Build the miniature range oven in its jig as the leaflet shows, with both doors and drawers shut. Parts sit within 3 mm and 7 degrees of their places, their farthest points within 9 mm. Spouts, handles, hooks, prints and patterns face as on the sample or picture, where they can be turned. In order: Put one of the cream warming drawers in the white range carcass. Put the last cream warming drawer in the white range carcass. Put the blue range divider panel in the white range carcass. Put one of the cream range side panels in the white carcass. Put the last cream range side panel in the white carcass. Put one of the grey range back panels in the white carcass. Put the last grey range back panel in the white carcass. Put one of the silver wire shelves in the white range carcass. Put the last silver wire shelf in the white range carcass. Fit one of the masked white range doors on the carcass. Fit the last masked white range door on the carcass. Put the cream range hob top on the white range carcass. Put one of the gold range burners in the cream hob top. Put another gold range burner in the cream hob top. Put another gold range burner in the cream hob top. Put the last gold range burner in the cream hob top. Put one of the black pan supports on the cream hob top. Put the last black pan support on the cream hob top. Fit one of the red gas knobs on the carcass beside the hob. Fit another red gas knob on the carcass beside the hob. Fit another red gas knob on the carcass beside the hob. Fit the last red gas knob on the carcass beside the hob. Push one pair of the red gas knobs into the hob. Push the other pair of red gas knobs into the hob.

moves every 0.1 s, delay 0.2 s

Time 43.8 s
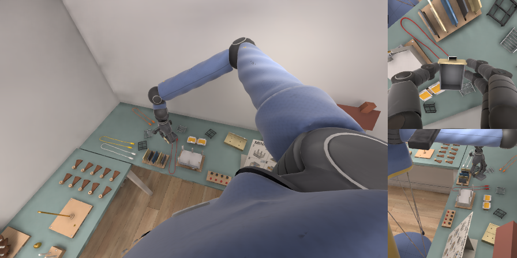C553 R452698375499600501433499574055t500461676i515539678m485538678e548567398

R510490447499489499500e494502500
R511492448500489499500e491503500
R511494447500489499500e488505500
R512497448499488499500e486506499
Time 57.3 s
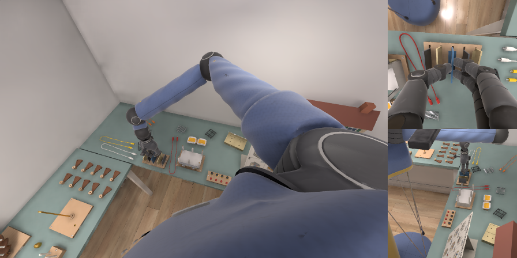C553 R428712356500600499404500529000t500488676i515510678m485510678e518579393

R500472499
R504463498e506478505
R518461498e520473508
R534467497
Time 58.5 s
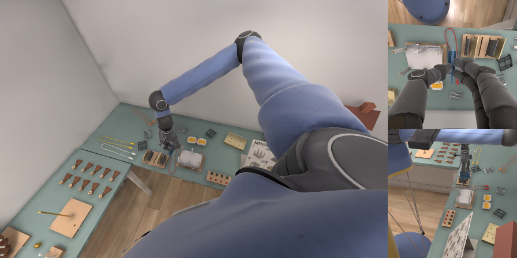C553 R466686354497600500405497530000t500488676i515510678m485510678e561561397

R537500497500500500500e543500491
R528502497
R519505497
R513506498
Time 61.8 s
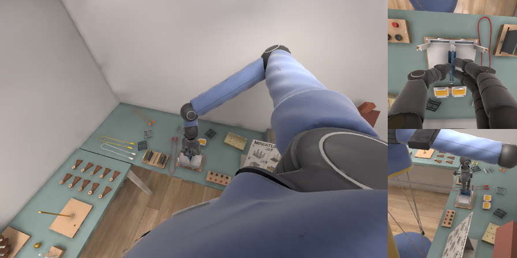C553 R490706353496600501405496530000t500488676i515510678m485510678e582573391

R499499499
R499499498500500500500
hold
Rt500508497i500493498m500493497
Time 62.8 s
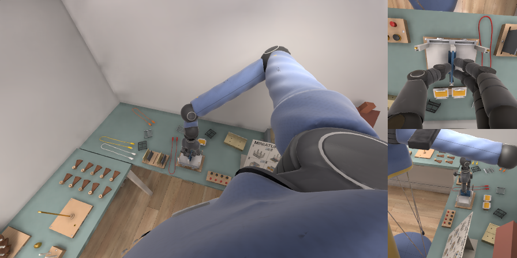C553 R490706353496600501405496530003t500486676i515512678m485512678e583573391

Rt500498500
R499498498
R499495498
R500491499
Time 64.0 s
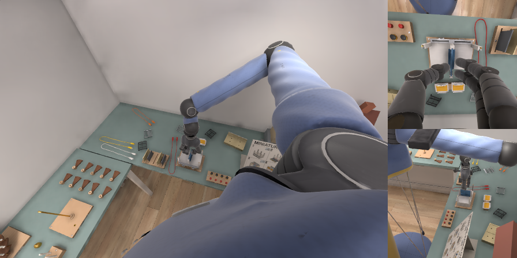C553 R490698353496600501405495530010t500483677i515516678m485516678e584569392

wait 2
R496495498
R490491499
R478489499e481495506
R466491499e467495509
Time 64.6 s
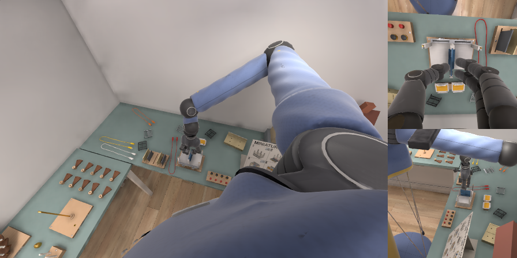C553 R489697353496600501405495530010t500483677i515516678m485516678e582568392

R456496498500499500500e458500509
R452501498e454505507
R450504498e455507506
R451507498e455510503
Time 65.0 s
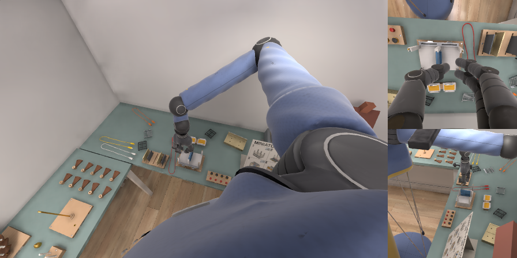C553 R476695353496600501405496530010t500483677i515516678m485516678e569567396

R454509498e457510501
R455511498501499501500e459511499
R460512499e466511498
R467512499
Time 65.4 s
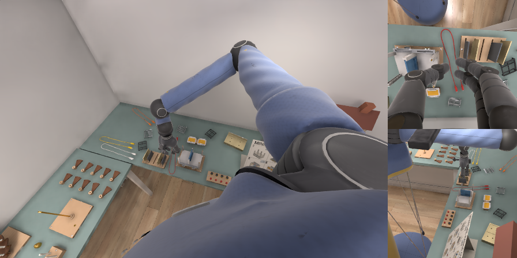C553 R453699353496600501405496529010t500483677i515516678m485516678e542572397

R475512498
R481512498
R487510499
R492508499
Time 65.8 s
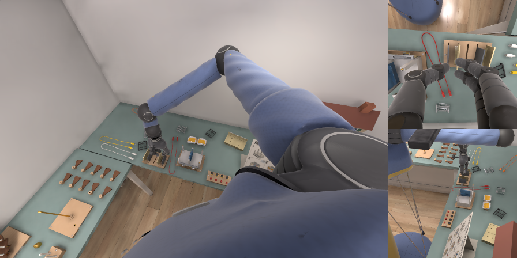C553 R440705353496600501404496529010t500483677i515516678m485516678e531576396

R496505498500499500500
R497503499
R498501499
hold
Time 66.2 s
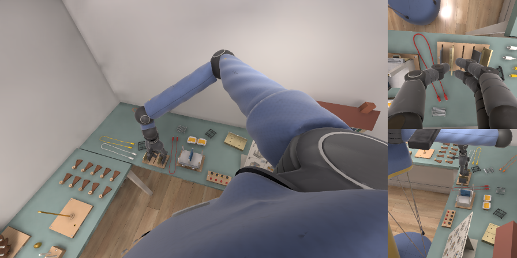C553 R437708353496600501404496528010t500483677i515516678m485516678e529578395

R500499498
hold
hold
R500502499500500499500
R500505499499501497500
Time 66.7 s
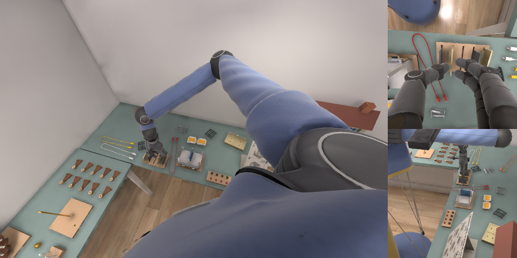C553 R437709353495600501404495528010t500483677i515516678m485516678e529579395

R500509498499501497500
R499511498499500498500e493504498
R499511499e495505498
R498509500t500504500i500495500m500496500
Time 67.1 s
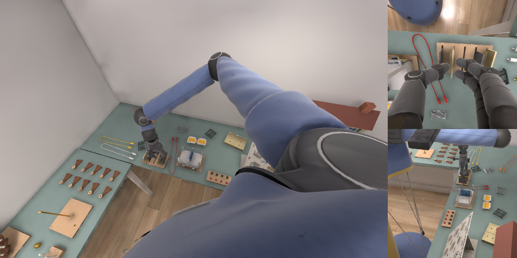C553 R437713353499600499404499529010t500483677i515516678m485516678e526581394

R498506500t500505500i500494500m500495500
R498502499t500505500i500494500m500495500
R499500498t500505500i500494500m500495500
Rt500501499i500498499m500499499
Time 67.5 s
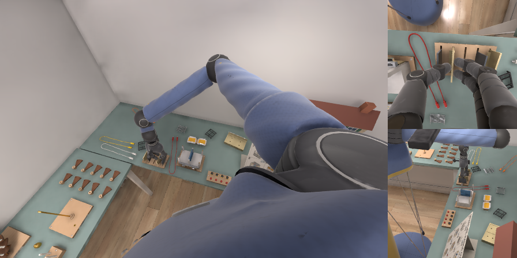C553 R436716354499600499404500529003t500487677i515512679m485512678e525582394

Rt500505498i500496498m500496498
Rt500509495i500493496m500493496
Rt500512495i500491496m500492497
Rt500511495m500492497
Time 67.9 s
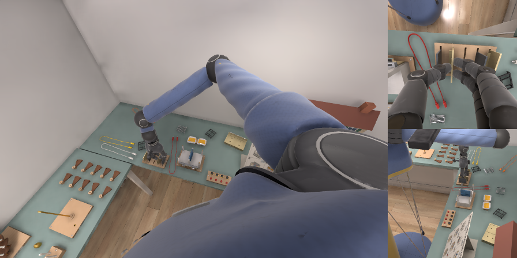C553 R436716354499600499404499529000t500488676i515510678m485511678e525583394

R500496499
R500492498
R499491498
R499492499
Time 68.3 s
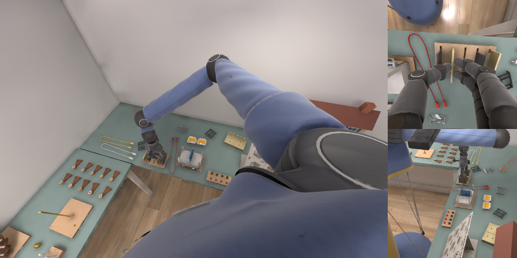C553 R436715354499600499404499529000t500488676i515510678m485510678e525582394

R500493500
R500495499
R500497499
hold
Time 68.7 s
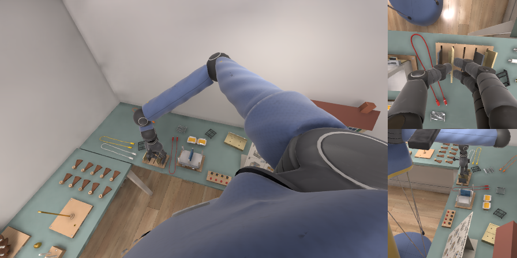C553 R436712353499600499404499529000t500489676i515510678m485510678e525581394

R499498499
hold
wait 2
R500493499
R500485499
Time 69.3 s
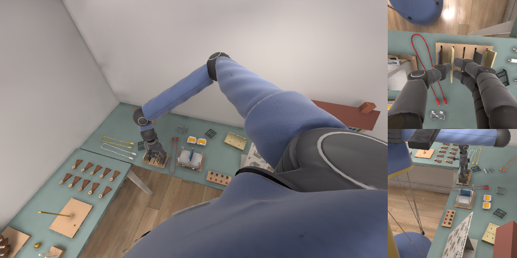C553 R436712353499600499404499529000t500489676i515510678m485510678e525580394

R500473499
R504465498e506477505
R518465501
R534472503500500500500
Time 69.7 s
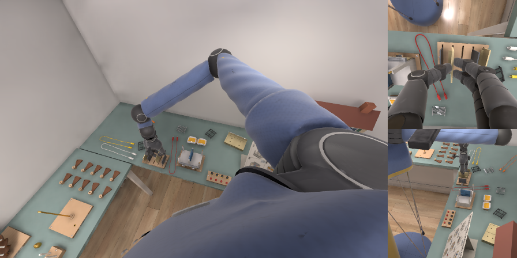C553 R437702353499600499404499529000t500489676i515510678m485510678e527574396

R546477505501501501500
R548482505e555486504
R545486504500500501500e552486501
R538488504
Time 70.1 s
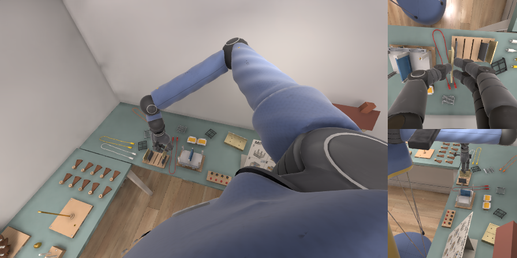C553 R452692355497600501404497529000t500489676i515510678m485510678e541568398

R532491503500500500500
R525494502
R519497501
R514499500
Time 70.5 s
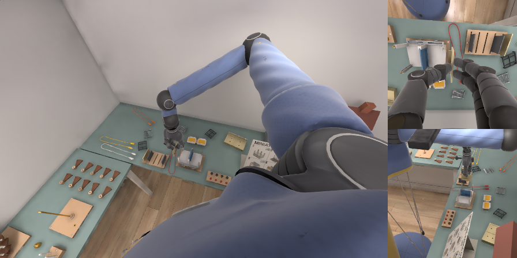C553 R468688357496600501404496529000t500489676i515510678m485510678e560563397

R509500500500501500500
R505500499
R503500499
hold
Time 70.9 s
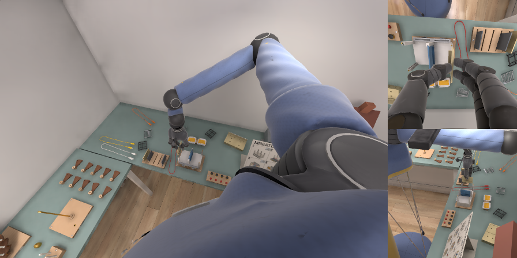C553 R473688358496600501405496530000t500489676i515510678m485510678e569563396

hold
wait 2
R499502498
R499505498501499500500
R499505498
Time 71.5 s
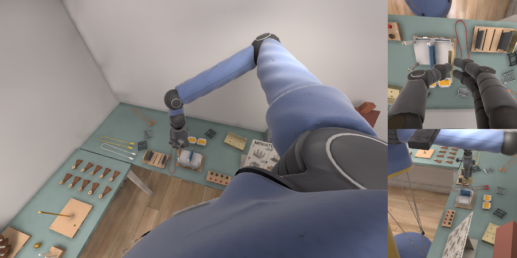C553 R474689358496600501405496530000t500489676i515510678m485510678e569563396

R500504499
R500503499
R500503499
hold
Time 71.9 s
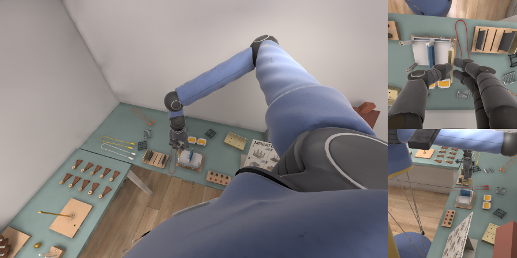C553 R474692358496600501404496529000t500489676i515510678m485510678e569566396

R499500498
hold
hold
hold
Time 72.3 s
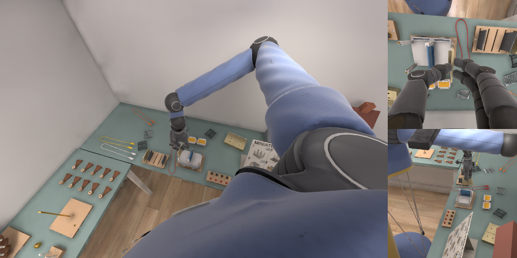C553 R474693358496600501404496529000t500489676i515510678m485510678e569566396

R500503499
R500508499e501504499
R500513499499500500500e501508498
R499516499e503511498
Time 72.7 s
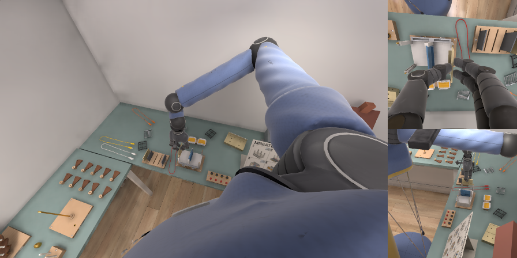C553 R474695358496600501404496529000t500489676i515510678m485510678e568567396

R500518499e503512498
R500517500e502511498
R500513499
R499509498
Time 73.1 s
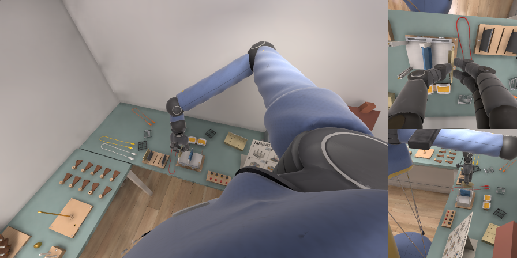C553 R474702358496600500404496529000t500489676i515510678m485510678e568571395

R500506499499500500500
R500504499
hold
hold
